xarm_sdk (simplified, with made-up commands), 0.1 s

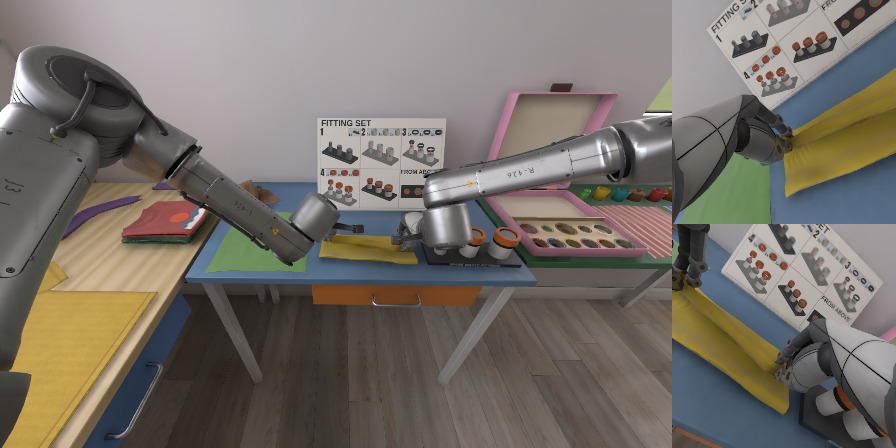R 636 -187 788, 18 0 -98, 98 0 18, 0, tips 18 47 133, 26 61 135, 6 59 134, -11 46 60. L 668 21 788, 17 -1 -98, -98 0 -17, 0, tips 19 -52 131, 29 -61 136, 5 -54 133, -11 -47 60. Base. Head 0 38. Camera 142 -1 1255, 79 0 -62, 0 -100 0
right.set_servo_cartesian([635.8, -187.0, 787.9, 169.7, 0.0, 89.8])
right.set_gripper_position(0)
right.move_thumb(18.0, 46.5, 132.9)
right.move_index(25.5, 60.6, 135.1)
right.move_middle(6.0, 58.8, 134.0)
right.move_ring(-10.7, 46.5, 60.5)
left.set_servo_cartesian([668.1, 20.9, 788.5, -170.0, -0.3, -90.3])
left.set_gripper_position(0)
left.move_thumb(19.1, -52.4, 131.4)
left.move_index(28.6, -60.9, 136.4)
left.move_middle(5.2, -53.5, 133.3)
left.move_ring(-10.8, -46.9, 60.2)
base.move(0.0, 0.0, 0.0)
head.move(0.1, 38.0)

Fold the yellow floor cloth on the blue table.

right.set_servo_cartesian([635.7, -187.1, 787.8, 170.0, -0.1, 89.8])
right.move_thumb(18.0, 53.6, 130.9)
right.move_index(24.3, 55.7, 133.2)
right.move_middle(5.9, 55.6, 132.4)
right.move_ring(-10.7, 46.5, 60.4)
left.set_servo_cartesian([668.3, 21.4, 788.1, -170.0, -0.3, -90.3])
left.move_thumb(23.1, -86.5, 109.4)
left.move_index(19.6, -34.8, 124.3)
left.move_middle(5.3, -37.5, 123.0)
left.move_ring(-10.8, -46.9, 60.1)
base.move(0.0, 0.1, 0.0)
